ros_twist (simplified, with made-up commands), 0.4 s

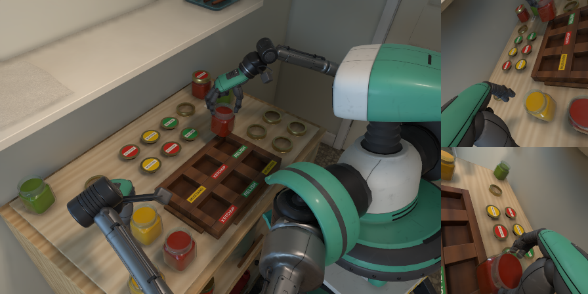R 563 60 167, 2 5 -100, 44 90 5, 57, tips 15 10 125, 24 82 125, 6 83 126, -10 42 56, -22 42 51. L 327 476 192, 0 0 -100, -91 42 0, 96, tips 15 12 123, 24 -105 124, 6 -106 125, -10 -40 66, -22 -39 60. Base. Camera -123 565 812, 59 -43 -69, -56 -83 4

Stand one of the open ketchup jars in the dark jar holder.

right_twist: {linear: {x: -0.143, y: 0.164, z: 0.000}, angular: {x: 0.22, y: -0.10, z: 0.05}}
right_gripper: {position: 0.043}
right_thumb: {thumb_x: -0.002, thumb_y: -0.012, thumb_z: 0.004}
right_index: {index_x: 0.001, index_y: 0.007, index_z: 0.001}
right_middle: {middle_x: 0.000, middle_y: 0.004, middle_z: 0.001}
right_ring: {ring_x: 0.000, ring_y: 0.000, ring_z: 0.000}
right_little: {little_x: 0.000, little_y: 0.000, little_z: 0.000}
left_twist: {linear: {x: 0.000, y: 0.000, z: 0.000}, angular: {x: 0.00, y: 0.00, z: 0.00}}
left_gripper: {position: 0.096}
left_thumb: {thumb_x: 0.000, thumb_y: 0.000, thumb_z: 0.000}
left_index: {index_x: 0.000, index_y: 0.000, index_z: 0.000}
left_middle: {middle_x: 0.000, middle_y: 0.000, middle_z: 0.000}
left_ring: {ring_x: 0.000, ring_y: 0.000, ring_z: 0.000}
left_little: {little_x: 0.000, little_y: 0.000, little_z: 0.000}
cmd_vel: {linear: {x: 0.000, y: 0.000}, angular: {z: 0.000}}
